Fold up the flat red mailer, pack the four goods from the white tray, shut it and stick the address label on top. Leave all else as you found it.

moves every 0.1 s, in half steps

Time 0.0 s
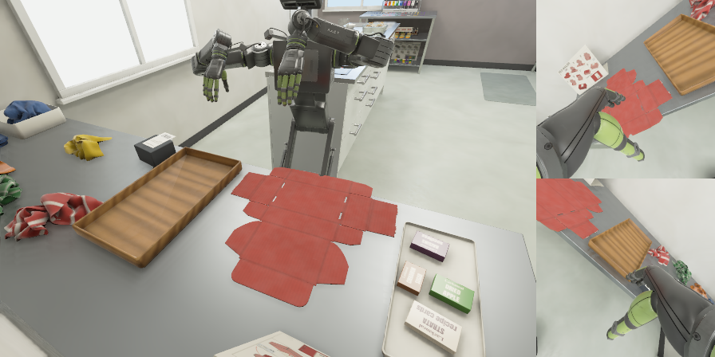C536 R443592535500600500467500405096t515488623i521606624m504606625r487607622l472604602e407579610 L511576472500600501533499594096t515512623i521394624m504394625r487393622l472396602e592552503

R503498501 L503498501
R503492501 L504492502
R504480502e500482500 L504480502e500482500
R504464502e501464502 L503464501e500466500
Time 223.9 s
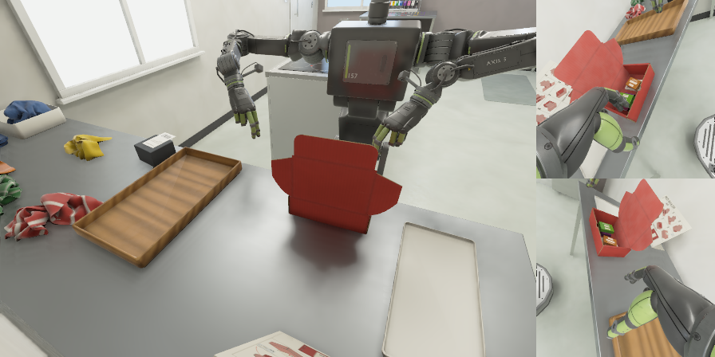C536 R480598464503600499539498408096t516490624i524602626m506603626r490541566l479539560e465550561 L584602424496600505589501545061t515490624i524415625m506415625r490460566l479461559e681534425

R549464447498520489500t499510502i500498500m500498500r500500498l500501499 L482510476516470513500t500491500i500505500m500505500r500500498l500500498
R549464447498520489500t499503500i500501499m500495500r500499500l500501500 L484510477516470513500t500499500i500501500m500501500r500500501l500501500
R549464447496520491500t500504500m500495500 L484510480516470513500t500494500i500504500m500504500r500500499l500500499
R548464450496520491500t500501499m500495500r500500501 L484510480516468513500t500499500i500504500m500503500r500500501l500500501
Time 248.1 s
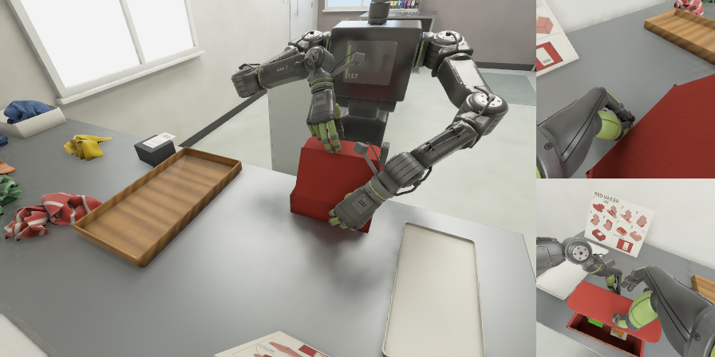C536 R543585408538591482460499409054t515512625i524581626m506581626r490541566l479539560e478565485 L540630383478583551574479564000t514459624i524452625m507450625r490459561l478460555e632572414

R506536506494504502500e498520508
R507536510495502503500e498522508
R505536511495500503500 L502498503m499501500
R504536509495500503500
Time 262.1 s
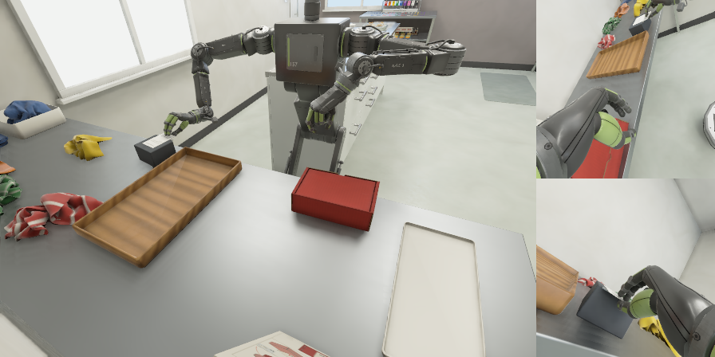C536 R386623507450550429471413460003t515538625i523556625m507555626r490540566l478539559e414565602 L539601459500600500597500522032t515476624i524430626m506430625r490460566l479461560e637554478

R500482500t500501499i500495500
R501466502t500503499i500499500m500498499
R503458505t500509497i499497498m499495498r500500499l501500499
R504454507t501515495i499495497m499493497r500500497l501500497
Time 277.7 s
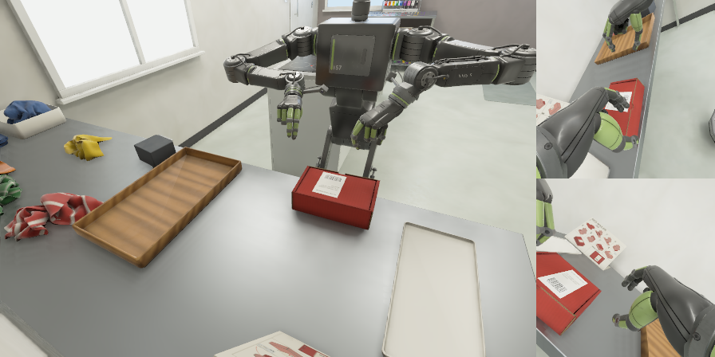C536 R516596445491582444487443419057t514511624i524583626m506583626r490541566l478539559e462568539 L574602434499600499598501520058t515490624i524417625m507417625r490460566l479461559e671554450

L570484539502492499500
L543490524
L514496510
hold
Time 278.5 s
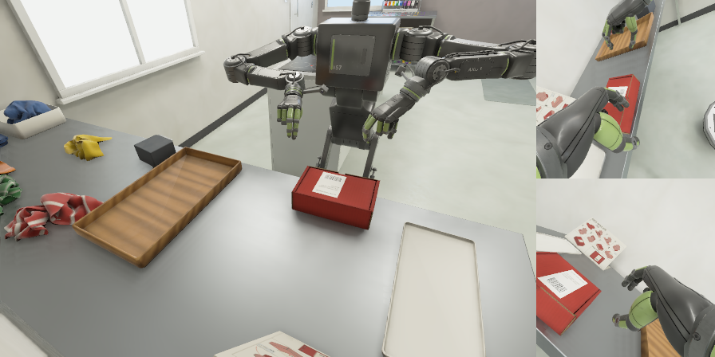C536 R516596445491582444487443419057t514511624i524583626m506583626r490541566l478539559e462568539 L582601438500600500597500523062t515491624i524415625m507415625r490460566l479461559e680553457

R502496506 L497498502
R501496504 L497498502
hold
hold
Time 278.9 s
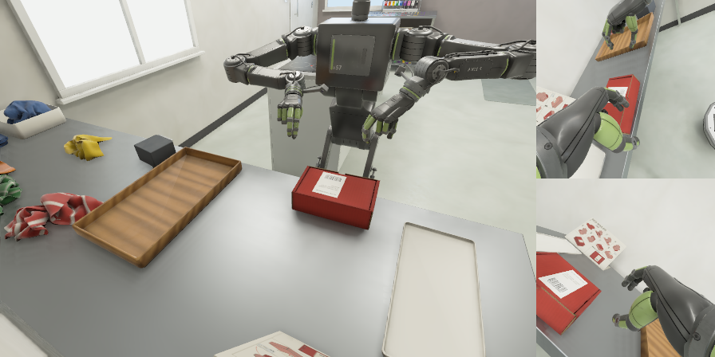C536 R516596445491582444487443419057t514511624i524583626m506583626r490541566l478539559e462568539 L582601438500600500597500523062t515491624i524415625m507415625r490460566l479461559e680553456

hold
hold
hold
hold
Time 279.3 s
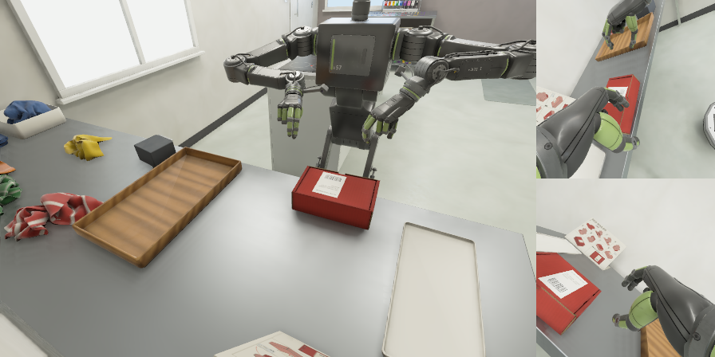C536 R516596445491582444487443419057t514511624i524583626m506583626r490541566l478539559e462568539 L582601438500600500597500523062t515491624i524415625m507415625r490460566l479461559e680553456

hold
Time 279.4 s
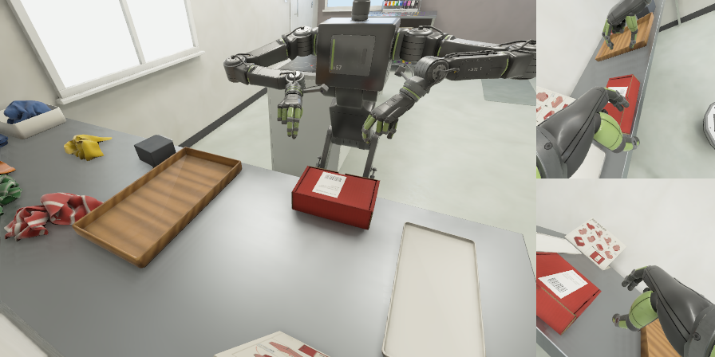C536 R516596445491582444487443419057t514511624i524583626m506583626r490541566l478539559e462568539 L582601438500600500597500523062t515491624i524415625m507415625r490460566l479461559e680553456

hold
hold
hold
hold
hold
R499498503
done
